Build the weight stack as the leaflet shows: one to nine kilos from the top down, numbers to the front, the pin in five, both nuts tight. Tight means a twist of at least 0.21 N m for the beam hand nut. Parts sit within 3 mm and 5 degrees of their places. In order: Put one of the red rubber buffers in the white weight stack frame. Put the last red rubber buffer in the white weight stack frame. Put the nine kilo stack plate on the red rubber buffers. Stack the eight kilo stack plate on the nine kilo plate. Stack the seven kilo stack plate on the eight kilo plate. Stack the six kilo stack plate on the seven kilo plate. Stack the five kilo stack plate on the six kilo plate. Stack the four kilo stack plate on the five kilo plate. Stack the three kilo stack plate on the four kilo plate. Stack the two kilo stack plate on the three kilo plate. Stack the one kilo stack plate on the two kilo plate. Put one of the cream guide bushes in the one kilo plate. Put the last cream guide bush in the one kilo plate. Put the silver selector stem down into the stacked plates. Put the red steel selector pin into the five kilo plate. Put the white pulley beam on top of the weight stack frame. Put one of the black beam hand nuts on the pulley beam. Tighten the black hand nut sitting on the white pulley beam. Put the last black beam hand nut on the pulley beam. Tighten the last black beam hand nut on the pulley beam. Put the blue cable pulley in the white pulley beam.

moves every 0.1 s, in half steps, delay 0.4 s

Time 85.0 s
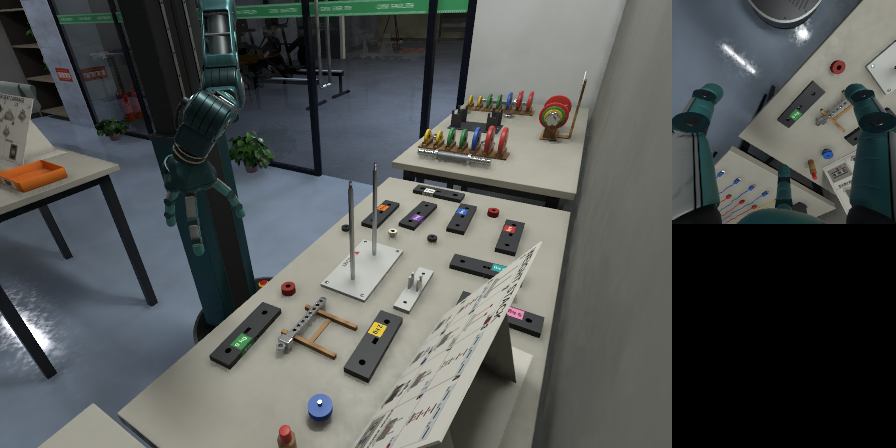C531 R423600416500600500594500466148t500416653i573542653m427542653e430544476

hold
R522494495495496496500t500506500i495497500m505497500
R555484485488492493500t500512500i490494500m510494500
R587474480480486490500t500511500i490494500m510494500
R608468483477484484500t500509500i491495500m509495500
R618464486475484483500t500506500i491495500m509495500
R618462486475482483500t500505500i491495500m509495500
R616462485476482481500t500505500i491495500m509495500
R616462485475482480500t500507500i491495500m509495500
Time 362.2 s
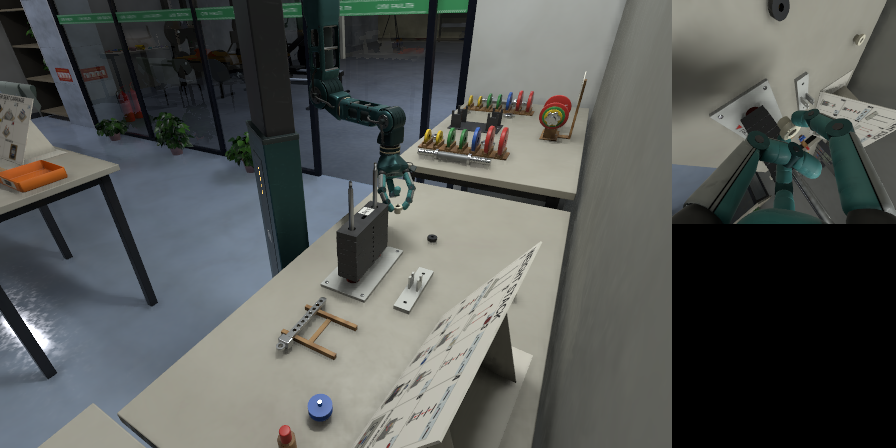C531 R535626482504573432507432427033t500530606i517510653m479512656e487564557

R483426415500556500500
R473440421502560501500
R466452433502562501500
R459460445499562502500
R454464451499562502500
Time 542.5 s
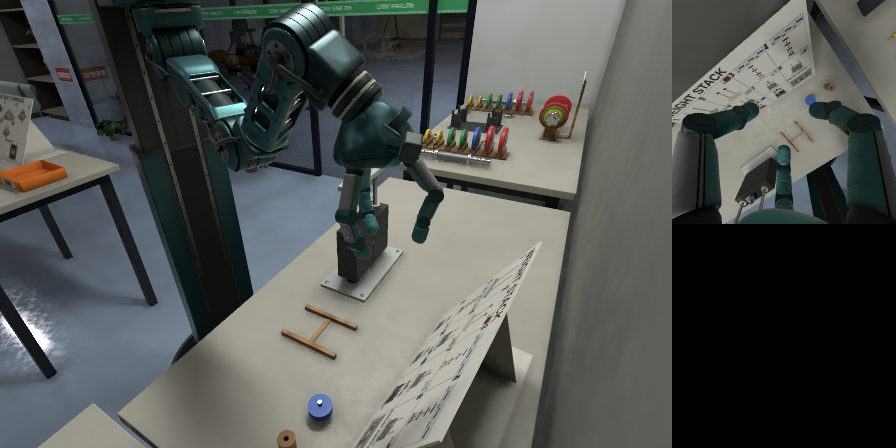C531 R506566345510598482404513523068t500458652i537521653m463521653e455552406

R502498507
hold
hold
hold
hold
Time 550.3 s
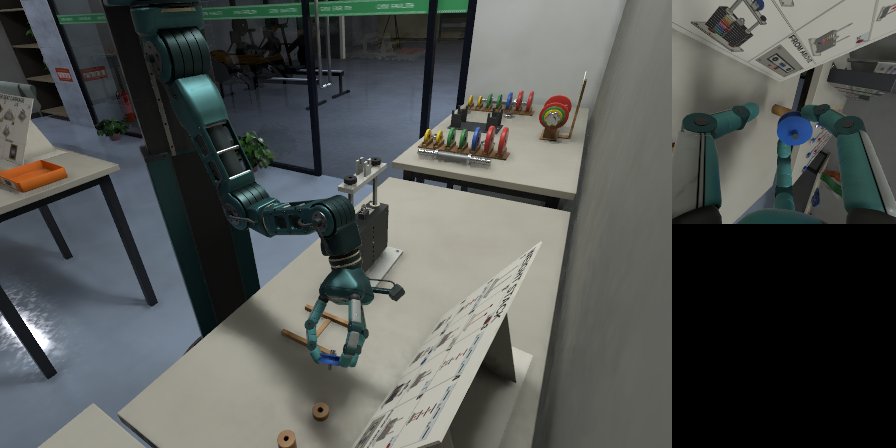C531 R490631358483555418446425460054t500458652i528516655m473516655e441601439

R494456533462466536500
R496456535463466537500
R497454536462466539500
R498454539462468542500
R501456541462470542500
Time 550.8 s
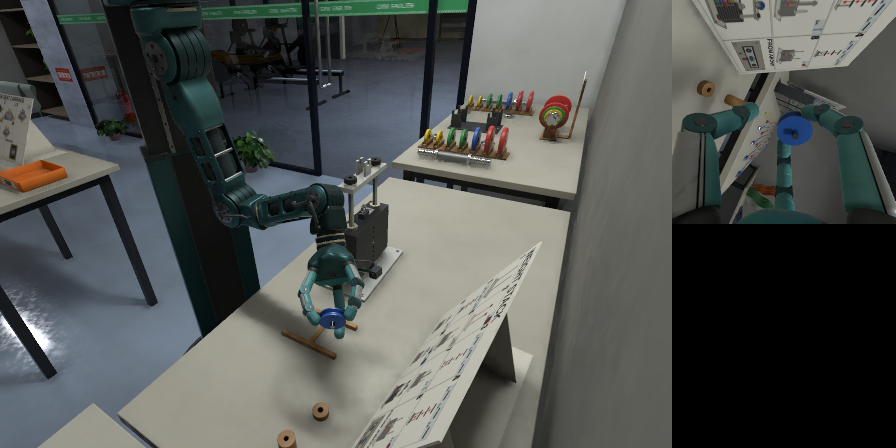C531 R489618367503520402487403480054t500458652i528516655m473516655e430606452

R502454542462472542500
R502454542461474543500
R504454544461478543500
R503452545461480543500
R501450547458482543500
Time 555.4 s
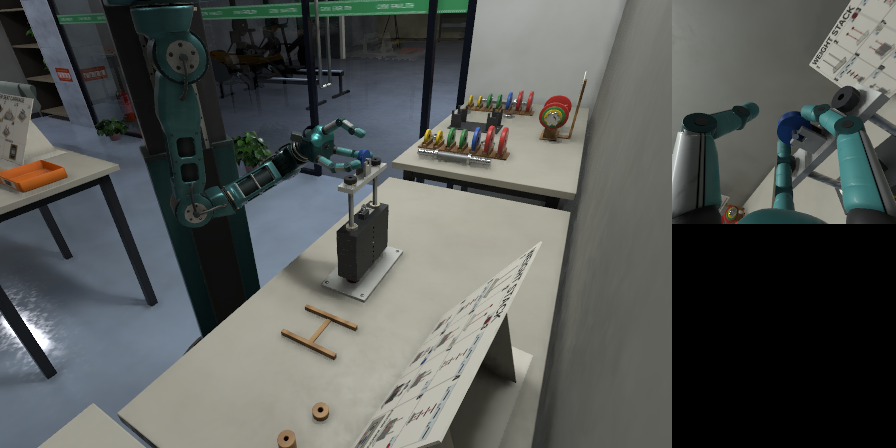C531 R507579456584499445501600499054t500458652i528516655m473516655e402608455

Ri509505500m488507500
Ri513507500
Ri513507500m488507500
Ri506504499m494503499
Ri498499499m497502498
Ri495497498m499501498
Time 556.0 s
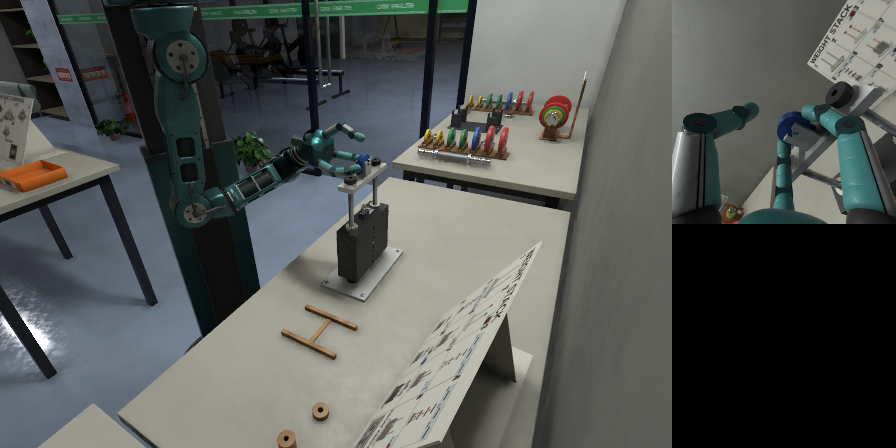C531 R507580456584499445501600499059t500458652i531518655m469518655e402608455

Ri494496499m501499499
Ri497498500m503498500
Ri500500501m504498502
Rm505497503
Rm502499501
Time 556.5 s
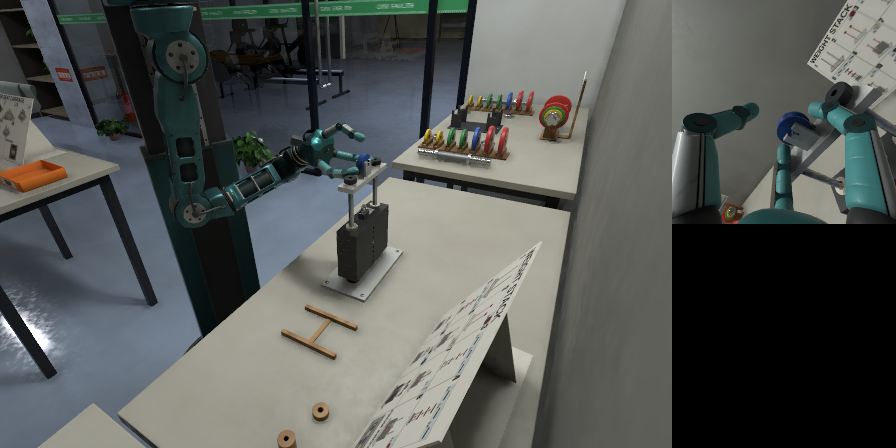C531 R507580456584499445501600499066t500458652i535520654m464521653e402608455

Ri501500499m499501499
R496500502
R475496516i501501498m497502498
R454490530
R444480535
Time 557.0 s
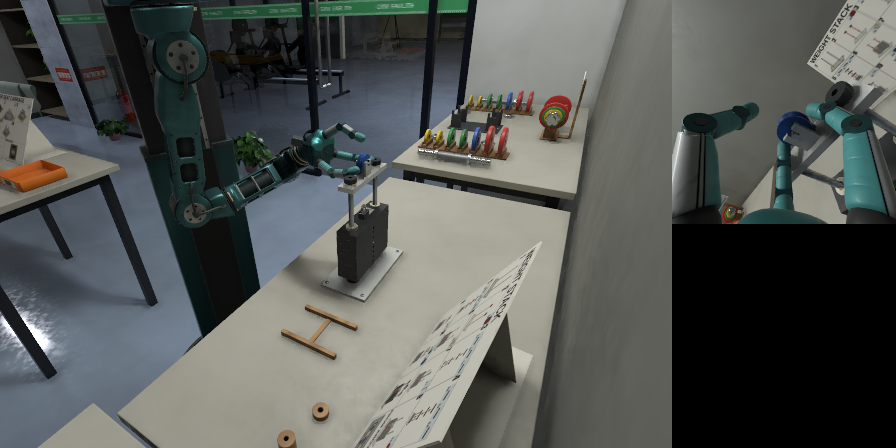C531 R507580456584499445501600499062t500458652i534520655m468518655e402608455

R444474535
R454470530
R466472521
R481484511
hold
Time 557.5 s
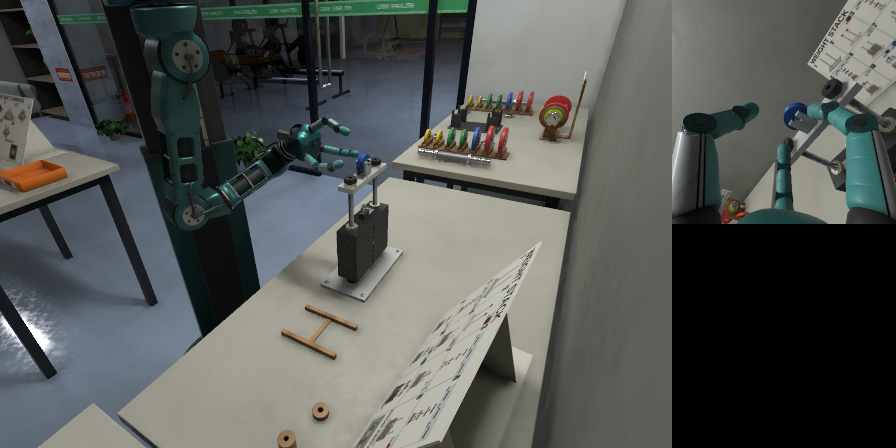C531 R497577462584499445501600499065t500458652i535520653m465520653e401607451

hold
R500500500
hold
hold
hold
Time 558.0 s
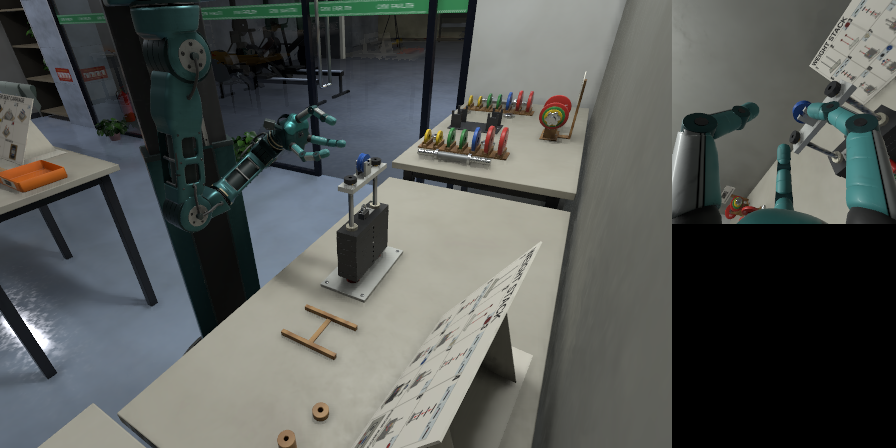C531 R491573466584499445501600499065t500458652i535520653m465520653e402607448

hold
hold
hold
hold
hold
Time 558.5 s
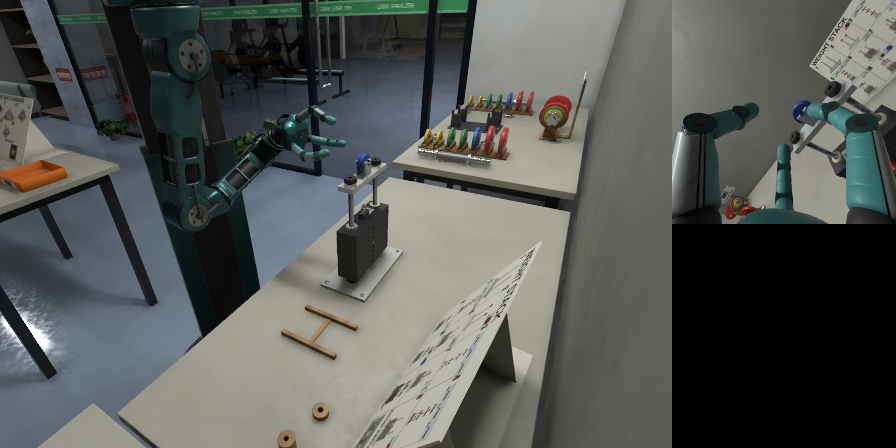C531 R491573466584499445501600499065t500458652i535520653m465520653e402607448

hold
hold
hold
hold
hold
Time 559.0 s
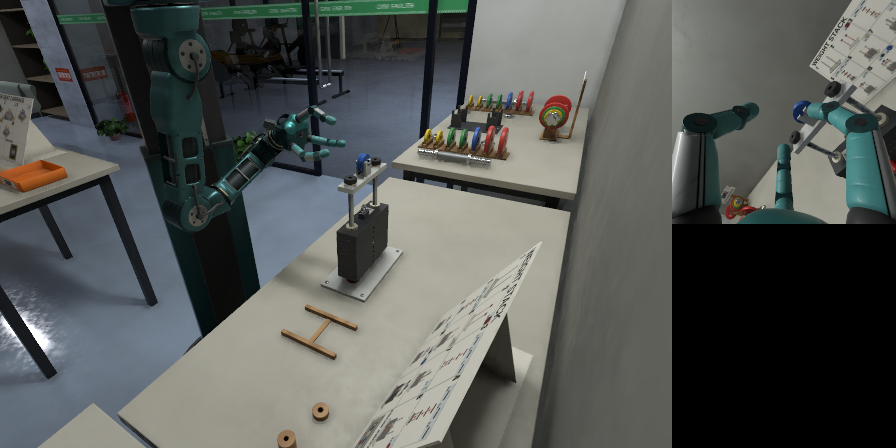C531 R491573466584499445501600499065t500458652i535520653m465520653e402607448

done
